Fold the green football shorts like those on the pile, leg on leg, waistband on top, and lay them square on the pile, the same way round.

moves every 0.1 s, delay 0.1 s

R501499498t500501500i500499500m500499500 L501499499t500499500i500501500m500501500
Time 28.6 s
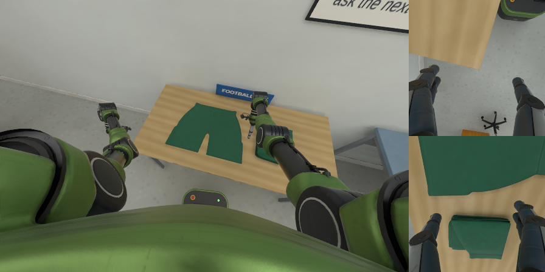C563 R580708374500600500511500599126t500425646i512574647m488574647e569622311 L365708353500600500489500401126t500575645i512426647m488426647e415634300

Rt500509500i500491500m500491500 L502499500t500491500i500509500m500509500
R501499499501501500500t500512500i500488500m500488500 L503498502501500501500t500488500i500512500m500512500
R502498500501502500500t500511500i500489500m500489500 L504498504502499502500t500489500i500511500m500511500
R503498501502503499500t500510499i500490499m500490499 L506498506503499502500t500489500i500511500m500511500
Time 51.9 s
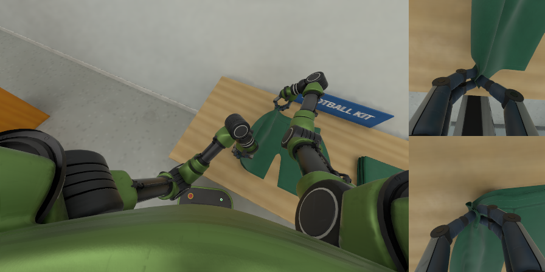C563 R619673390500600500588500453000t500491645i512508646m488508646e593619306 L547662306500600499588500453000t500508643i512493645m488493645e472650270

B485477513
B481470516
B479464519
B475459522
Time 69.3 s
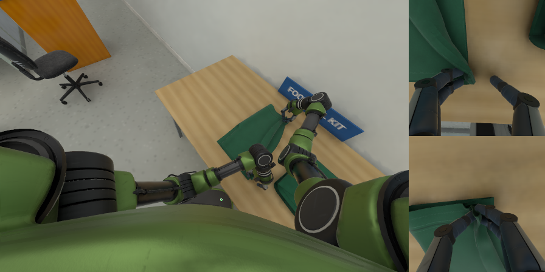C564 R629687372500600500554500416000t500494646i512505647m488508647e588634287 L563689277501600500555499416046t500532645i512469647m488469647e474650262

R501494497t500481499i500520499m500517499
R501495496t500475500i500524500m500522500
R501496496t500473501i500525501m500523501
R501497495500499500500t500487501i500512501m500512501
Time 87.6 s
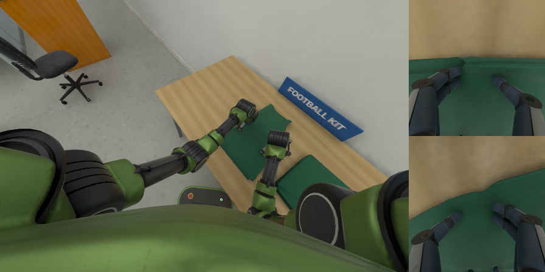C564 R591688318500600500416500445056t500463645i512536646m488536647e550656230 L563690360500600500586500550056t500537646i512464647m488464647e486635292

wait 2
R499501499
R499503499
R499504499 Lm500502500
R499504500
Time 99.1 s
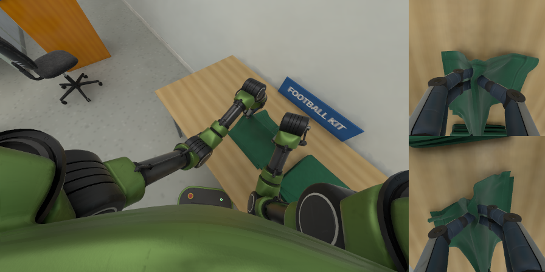C564 R591659319500600500416500445001t500490644i512507645m488508645e555656245 L564660361500600500586500550002t500507641i512488645m488489644e489631295

R500484502 L500483502502500498500
R501480503502499498500 L500479503502499497500
R501475505502499497500 L500475505502499497500
R501471507503499496500 L500471507502499496500
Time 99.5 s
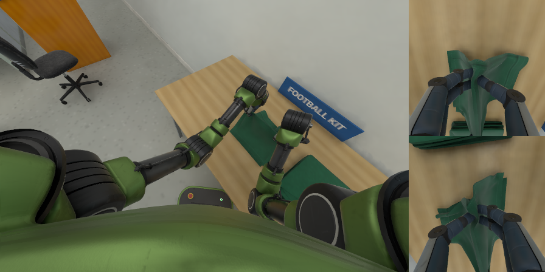C564 R592655320502600501417502445001t500490644i512507645m488508645e556656247 L564655362502600502586497551002t500507641i512488645m488489644e489630295

R499467509503499496500 L499467509502500496500
R498464511503500496500 L498463511503500495500
R497463512503499495500 L496462512503499495500
R496462513503499495500 L494461513504499495500
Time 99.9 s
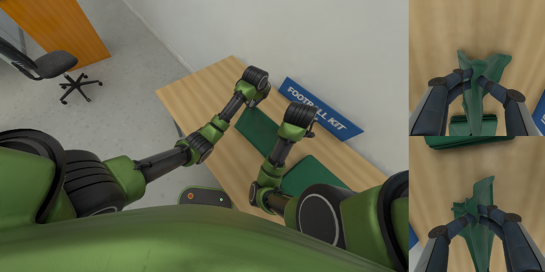C564 R592645324506600504417508444001t500490644i512507645m488508645e557655254 L564645365507600504586492551002t500508642i512488645m488489644e490628298

R495463514504499495500 L493462513504499495500
R494464515504499495500 L492463514504499495500
R493465517504498495500 L489465515503498495500
R491466519504498495500 L487466517503497495500
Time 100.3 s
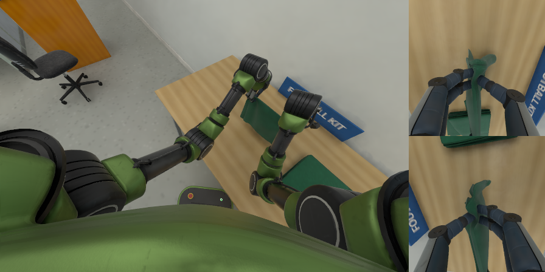C564 R591633329512599508418515444001t500490644i512507645m488508645e559652265 L563633370512599508584485551002t500508642i512488645m488489644e490625301

R488467522504498495500 L484467519504497495500
R485469524504498495500 L482468521504497495500
R483470525503497495500 L480470523504497495500
R482473525503497495500 L479471523504497495500
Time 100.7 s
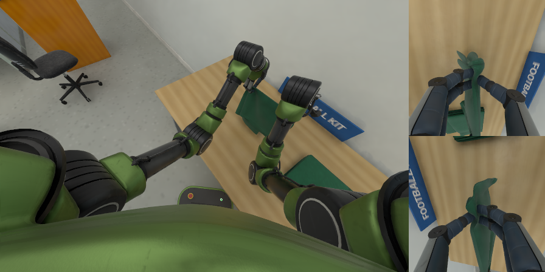C564 R588623336517598513421521443001t500490644i512507645m488508645e558648275 L558623376517598513582479553002t500508642i512488645m488489644e489623305

R482475524503498495500 L479475523503497495500
R482478523503498496500 L479478521503497496500
R484482521503498497500t500526484 L481481519503498496500
R485485518503498497500 L483484516503498497500
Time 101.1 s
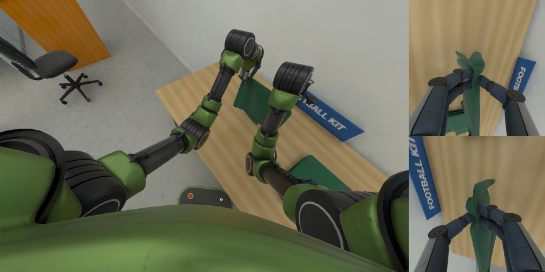C564 R582615345522596516424527441001t500490643i512507645m488508645e554642286 L552615385522596517579472555002t500508642i512488645m488489644e486620310

R488488515 L485488514502499497500
R489490511502499498500 L487490511501499498500
R492493508 L490493508501499498500
R494494505 L493495505
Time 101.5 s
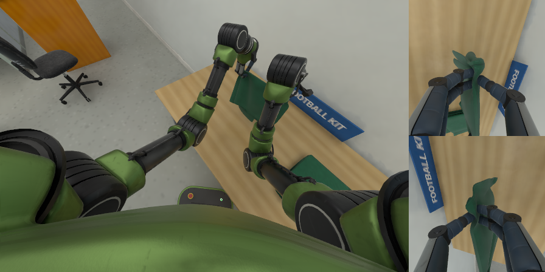C564 R579612350524595518425530441001t500490643i512507645m488508645e552640289 L548612389524595519577469556002t500508642i512489645m488489644e484619313

R496496503501500499500 Li500521490
L497497500
hold
hold
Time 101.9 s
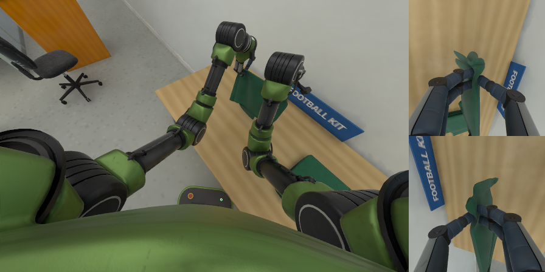C564 R578611351524595519425531441000t500490643i512507645m488508645e552640290 L547611390525595519577469556002t500508642i512489645m488489644e484619313

hold
L499499499
hold
hold
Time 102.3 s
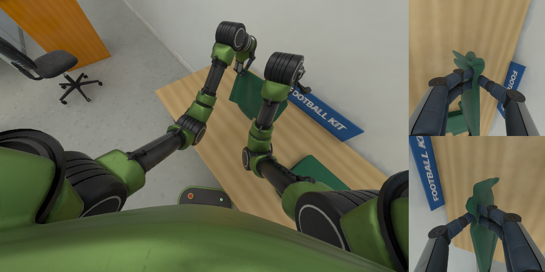C564 R578611351524595519425531441000t500490643i512507645m488508645e552640290 L547611390525595519577469556002t500508642i512489645m488489644e484619313

hold
hold
hold
hold
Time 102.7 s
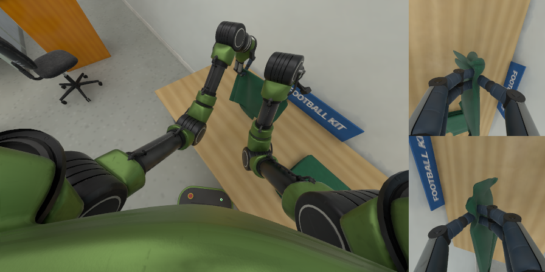C564 R578611351524595519425531441000t500490643i512507645m488508645e552640290 L547611390525595519577469556002t500508642i512489645m488489644e484619313

hold
hold
hold
hold
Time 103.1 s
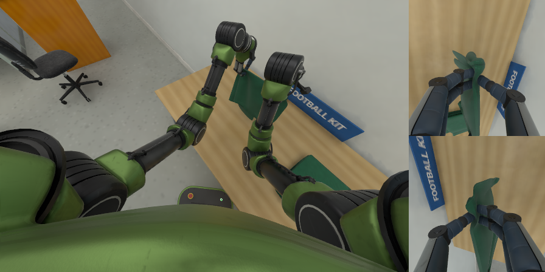C564 R578611351524595519425531441000t500490643i512507645m488508645e552640290 L547611390525595519577469556002t500508642i512489645m488489644e484619313

hold
hold
hold
hold
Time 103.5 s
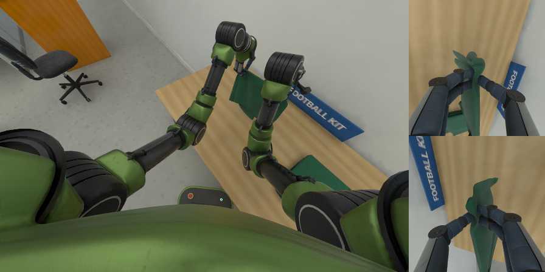C564 R578611351524595519425531441000t500490643i512507645m488508645e552640290 L547611390525595519577469556002t500508642i512489645m488489644e484619313

hold
hold
B500501496
B500503491
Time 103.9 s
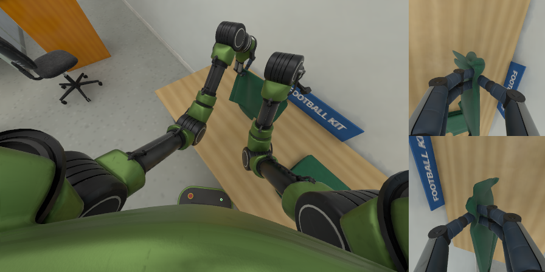C564 R578611351524595519425531441000t500490643i512507645m488508645e552640290 L547611390525595519577469556002t500508642i512489645m488489644e484619313

B500505484
B500508478
B500510472
B500512466
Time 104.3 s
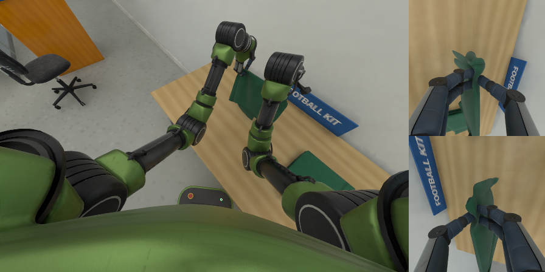C564 R582610351524595519425531442000t500490643i512507645m488508645e555639291 L551610391525595519577469555002t500508642i512489645m488489644e487618315

B501513461
B501515455
B501517449
B501519444
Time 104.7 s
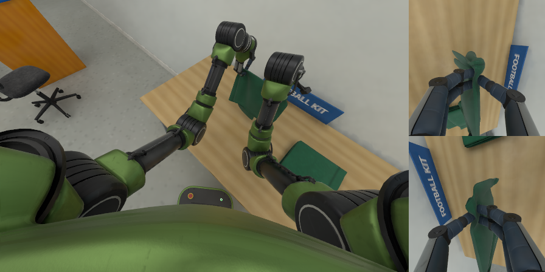C563 R585610351525595519424531443000t500490643i512507645m488508645e557638290 L555610391525595519578469554001t500508642i512489645m488489644e489617315

B501520439
B501521435
B501523431
B501524427
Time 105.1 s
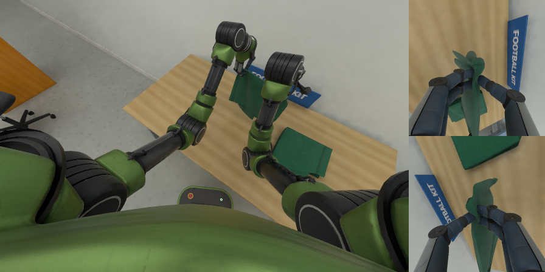C563 R583610355524595519425531442000t500490643i512507645m488507645e555639295 L552610394525595519577469555001t500508642i512489645m488489644e487618318

B502526423
B502527420
B502527418
Li500521490m500517492 B502528416
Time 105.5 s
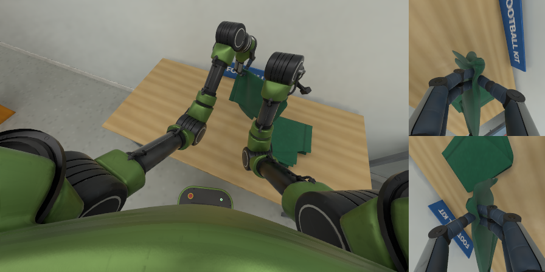C563 R584611350525595518423531445000t500491643i512507645m488507645e555639290 L555611391526595518579469553001t500508642i512489645m488489644e488618317

B502529414
B502529413
B503529412
B503529412
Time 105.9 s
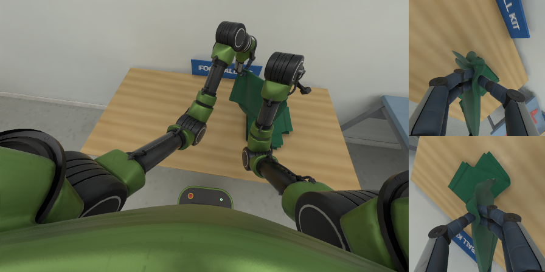C563 R584609347525595518422531446000t500491643i512507645m488506645e554638288 L556609388526595518580469551001t500508642i512490645m488489644e488617316

B502529412
B502529413
Lm500517492 B502529414
B502528415
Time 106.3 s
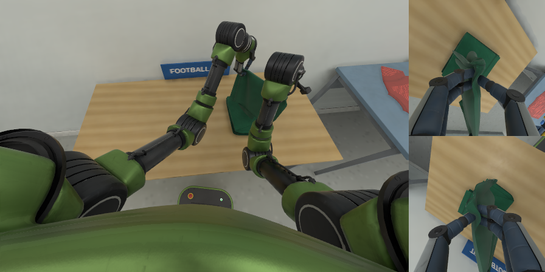C564 R582611350525595519424531443000t500491643i512507645m488506645e553640291 L552611390525595519578469554001t500508642i512490645m488490644e485619314

B502528417
B502527419
B502526422
B502525426
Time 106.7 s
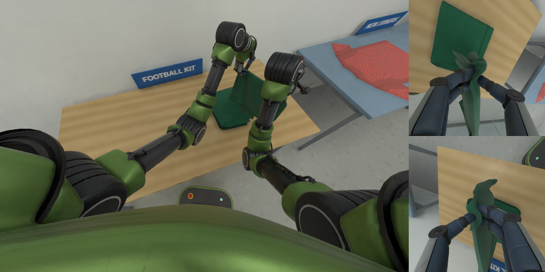C563 R583610352524595519425531442000t500491643i512507645m488506645e555639293 L553610392525595519577469555000t500507642i512491645m488490644e487617315

B501524429
B501522433
B501520438
B501519442
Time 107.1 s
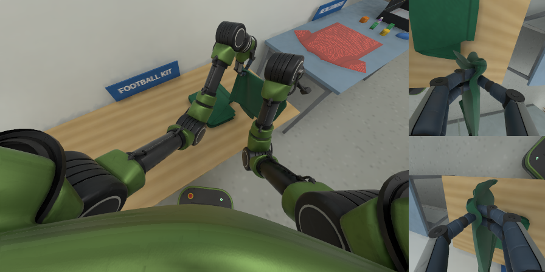C563 R582610352525595519424531443000t500491643i512507645m488506645e554639291 L552610392525595518578469554000t500507642i512491645m488490644e487617317

B501518447
B501516452
B501514458
B500512464
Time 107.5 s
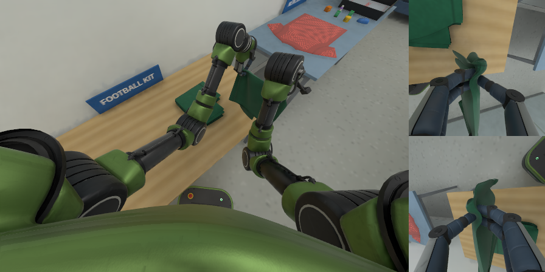C564 R576607351524595519425531441000t500492643i512507645m488506645e549636290 L545607390525595519577469556000t500507642i512491645m488490644e481615313

B500510470
B500508476
B500506482
B500504488
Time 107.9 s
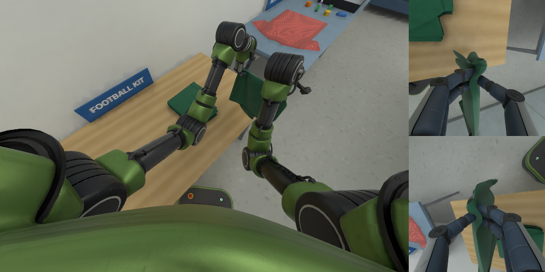C563 R581610354524595519426531441000t500492642i512507645m488506645e554639293 L550610394525595519577469556000t500507642i512491645m488490644e487617317

hold
Lt500478487
hold
hold
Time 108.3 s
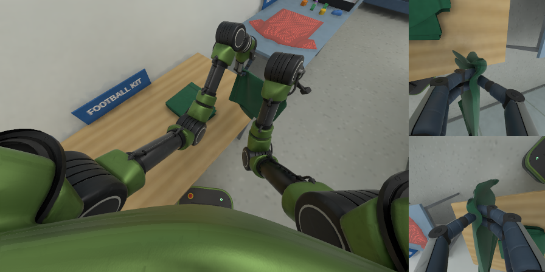C563 R576608355524595520427531440000t500492642i512507645m488506645e551637293 L544608393524595520576469558000t500507642i512491645m488489644e482615315

hold
hold
hold
L499499499
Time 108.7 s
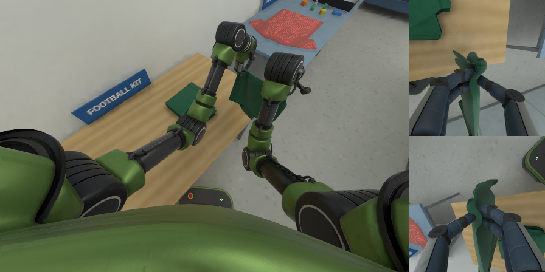C563 R576608354524595520427531440000t500492642i512507645m488506645e551637293 L544608393524595520575469558000t500507642i512491645m488489644e482615315

hold
hold
hold
hold
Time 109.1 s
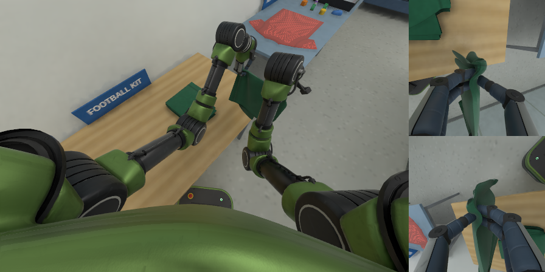C563 R576608354524595520427531440000t500492642i512507645m488506645e551637293 L544608393524595520576469558000t500507642i512491645m488489644e482615315

hold
hold
hold
hold
hold
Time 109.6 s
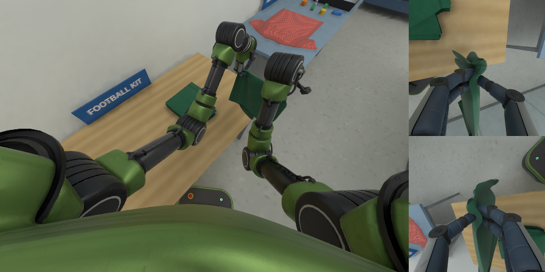C563 R576608354524595520427531440000t500492642i512507645m488506645e551637293 L544608393524595520576469558000t500507642i512491645m488489644e482615315

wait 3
R498499501 L497498500
R497499503 L496498502
R495499506 L494499505
R493499508501499499500 L492499508500499500500
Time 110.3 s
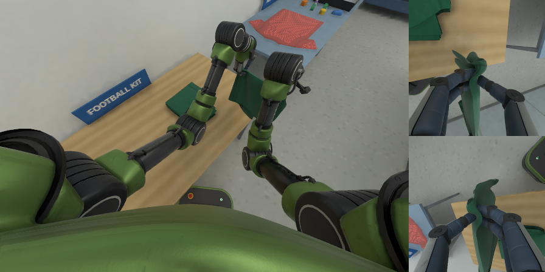C563 R576608355524595520427531440000t500492642i512507645m488506645e551636293 L544608394524595520576469558000t500507642i512491645m488489644e482615315

R491499511 L490499511501499499500
R489499514 L488498514501499499500
R487498518501499499500 L485498517501499499500
R485498522501498499500 L482498521501498499500
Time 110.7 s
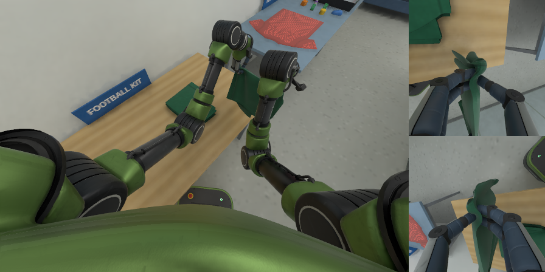C563 R573608359524595520427532439000t500492642i512507645m488506645e549636294 L541608398525595520575468558000t500507642i512491645m488489644e481615317

R483498526501498499500 L479498524501498499500
R480499529501498499500 L477499527501498499500
R478499533502497499500 L473499530502498499500
R475499536502497498500 L471499533502497499500
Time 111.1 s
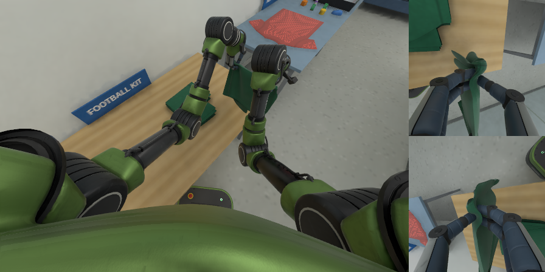C563 R567608369525594522429533438000t500492642i512507645m488506645e546632298 L534608407525594522573467560000t500507642i512491645m488489644e477612321

R472499540502497498500 L467498536502497498500
R469498542502497498500 L465498538502497498500
R467499543502497498500 L463498539502497498500
R467499543502496498500 L462498539502496498500
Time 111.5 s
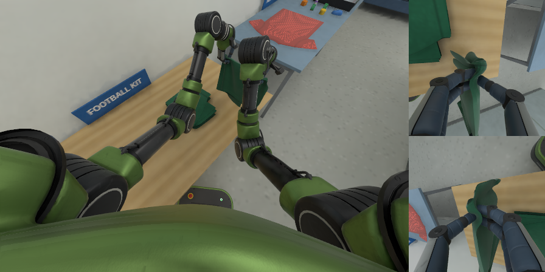C563 R559608381526594524432535436000t500492642i512507645m488506645e542629301 L525608417526594524571465561000t500507642i512491645m488489644e472609324

R466499542502496498500 L461499538502496498500
R466499542503496499500 L461499538502497498500
R465499542503496499500 L460499537503497499500
R465500541503497499500 L460499537503497499500
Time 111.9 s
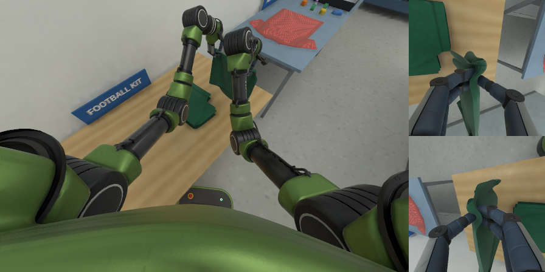C563 R547608397527592527435538434000t500492642i512507645m488506645e536621308 L511608432527593527567462563000t500507642i512491645m488489644e465603331

R465500539503497498500 L461500535503497498500
R467501536502497498500 L463500533502497498500
R469501533502497498500 L466501529502497498500
R472501530502497499500 L468500526502497499500
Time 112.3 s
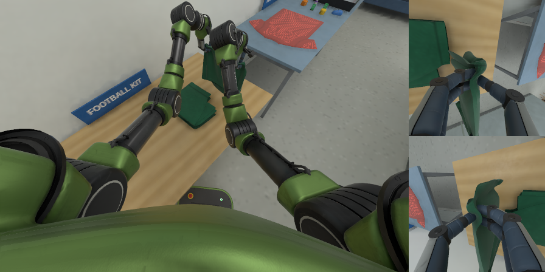C563 R537609409528591529438541432000t500492642i512507645m488506645e531614312 L499609443528591530564459565000t500507642i512491645m488489644e458597335

R475500526502497499500 L472501522502498499500
R478500523502498499500 L475500520502498499500
R481500519502498499500 L478500517502498499500
R484500516 L481499514
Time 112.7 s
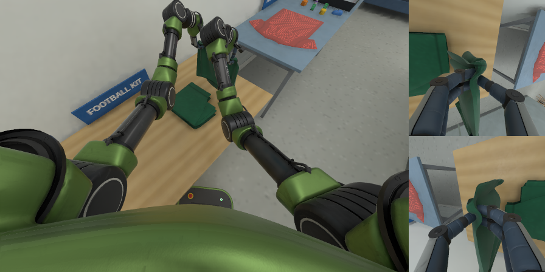C563 R529609417528591531441542432000t500492642i512507645m488506645e527608315 L491609450528591532562458566000t500507642i512491645m488489644e454591338

R486500513 L485499511m500518492
R490500510501499500500 L488499508501499499500
R492500507 L491499505
R495499505501499500500 L493499503
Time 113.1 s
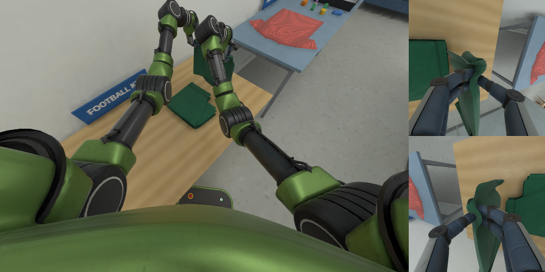C563 R525610421528590532441543431000t500492642i512507645m488506645e525604317 L487610454528590533562457566000t500507642i512491645m488489644e452588339

hold
hold
L500498499
hold
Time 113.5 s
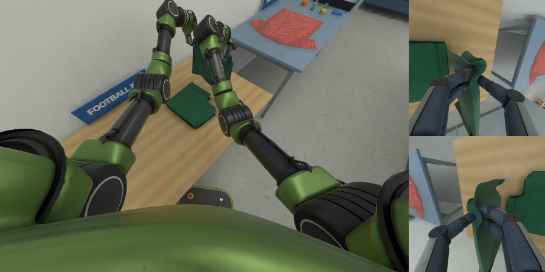C563 R524610422528590533442543431000t500492642i512507645m488506645e525603317 L485610455528590533561456566000t500507642i512491645m488489644e451587340

hold
hold
hold
hold
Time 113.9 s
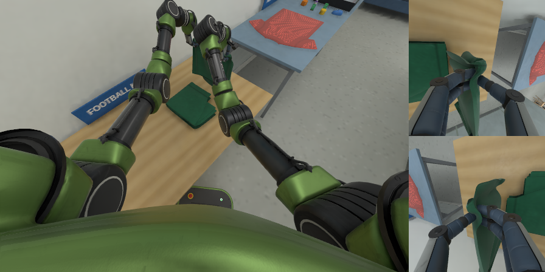C563 R524610423528590533442543431000t500492642i512507645m488506645e525603317 L485610455528590533561456566000t500507642i512491645m488489644e451586340

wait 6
R501500498 L500500497
R501502498 L500502497
R501505498 L500505497
R500509497 L500508497
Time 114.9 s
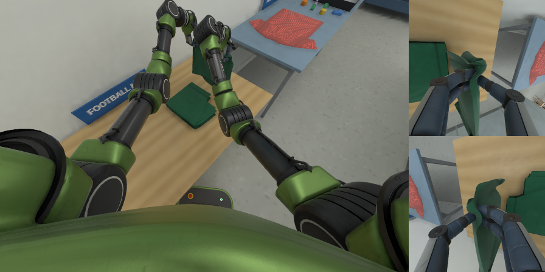C563 R524610422528590533442543431000t500492642i512507645m488506645e525603317 L485610455528590533561456566000t500507642i512491645m488489644e451587340

R500513496 L499512496501500500500
R499517495 L499516495
R498520494 L498519493
R497522493501500499500 L497522492
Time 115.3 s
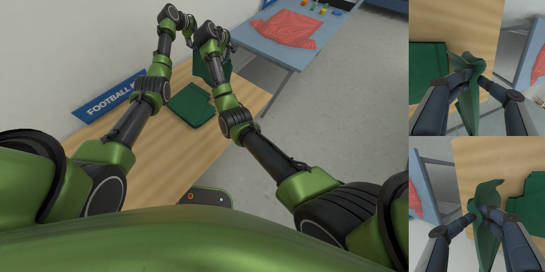C563 R524614422528590533442543431000t500492642i512507645m488506645e525605316 L485614454528590533561456566000t500507642i512491645m488489644e451589339

R496524491 L495524490
R495524490 L494524490
R494523489500500500500 L493523488
R492522487 L492522487500500501500
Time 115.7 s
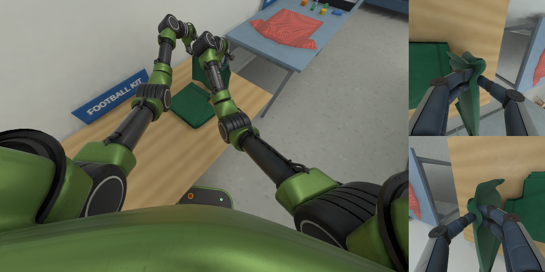C563 R522622420529590534442544431000t500492642i512507645m488506645e525610313 L484622452528590534561456566000t500507642i512491645m488489644e450596337

R491521485500500501500 L490520485
R489520483 L488519483
R487518482499500501500 L486518482
R486518481 L486517481499500501500
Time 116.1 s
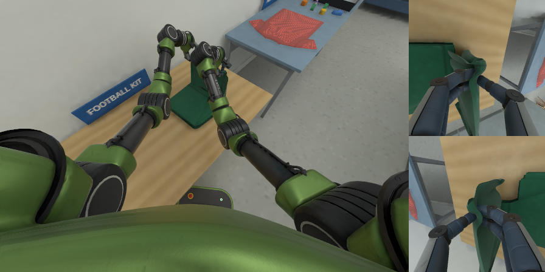C563 R519630416528590534442544431000t500492642i512507645m488506645e524616308 L480630448528590534561456566000t500507642i512491645m488489644e448606332

R485516481 L485516480
R485517480 L485516480
R485515480 L485515480
R485515480499500501500 L485515480
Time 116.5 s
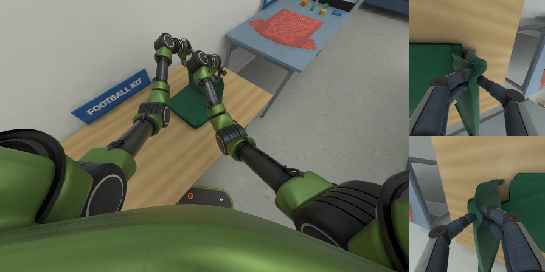C563 R514635410528590533442543431000t500492642i512507645m488506645e523620304 L475635442527590533562457566000t500507642i512491645m488489644e446614327

R486514480 L485514480
R485514480 L485514480499500501500
R485513480 L485513480
R486513480 L485512480
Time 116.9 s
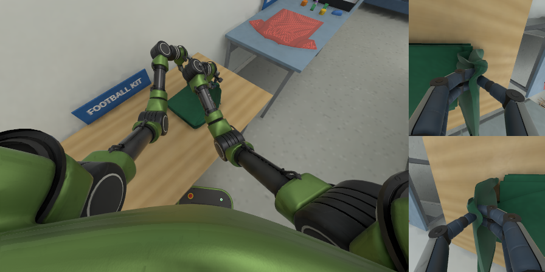C563 R509640404527591532442542430000t500492642i512507645m488506645e521624300 L470640436527591533562458566000t500507642i512491645m488489644e444621322

R487511481 L486510481
R488508483 L488508484
R490507486 L490506486
R492505489499500501500 L492505489
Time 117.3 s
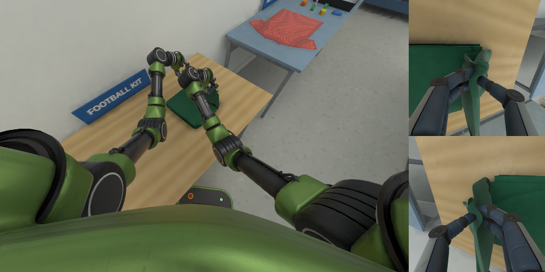C563 R505644399527591532442542430000t500492642i512507645m488506645e520626297 L466644431526591532562458567000t500507642i512491645m488489644e442625318

R495503491 L494503491
R497502494 L496501494
hold
hold
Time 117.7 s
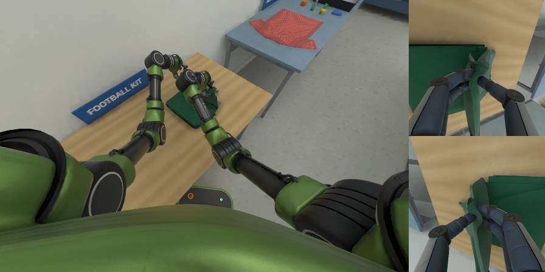C563 R502645396526591531441541430000t500492642i512507645m488506645e520627295 L464645429526591532562459567000t500507642i512491645m488489644e441627316

hold
R501499498
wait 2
R500499498 L500499498
R500500497 L499500497
R498502495 L498502495
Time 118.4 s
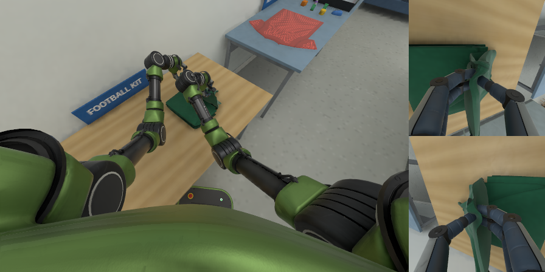C563 R502646396526591531441541430000t500492642i512507645m488506645e520627295 L463645428526591532562459567000t500507642i512491645m488489644e441627316

R497503493 L496503494
R494505491501500499500 L494505491
R493507489 L493507489
R491509487 L491509487
